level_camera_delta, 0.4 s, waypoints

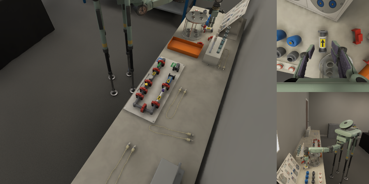R 690 992 1543, 0 100 0, -15 0 -99, 52. Base. Camera 1080, 0 81 59, 100 1 0

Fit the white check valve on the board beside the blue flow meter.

R500549501501500500500 B500500500
